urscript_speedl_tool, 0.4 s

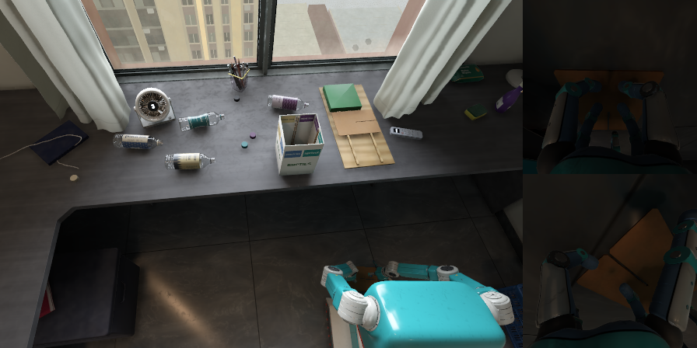R 796 1911 367, -13 99 -1, -99 -13 6, 44, tips 0 -29 111, 96 0 108, 0 29 111, -92 0 112. L 626 1902 363, 26 97 -1, -65 19 73, 36, tips 0 25 123, 25 0 123, 0 -25 123, -25 0 123. Base. Camera 1930, 3 87 50, 100 -4 0

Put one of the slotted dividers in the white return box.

speedl(in_tool([0.000, 0.000, 0.000, 0.00, 0.00, 0.00]), a=5) # right
rq_move(165) # right
set_thumb([0.000, 0.000, 0.000]) # right
set_index([0.000, 0.000, 0.000]) # right
set_middle([0.000, 0.000, 0.000]) # right
set_ring([0.000, 0.000, 0.000]) # right
speedl(in_tool([0.003, 0.005, 0.021, 0.00, 0.00, 0.00]), a=5) # left
rq_move(182) # left
set_thumb([0.000, 0.000, 0.000]) # left
set_index([0.000, 0.000, 0.000]) # left
set_middle([0.000, 0.000, 0.000]) # left
set_ring([0.000, 0.000, 0.000]) # left
set_base([0.000, 0.000, 0.000])
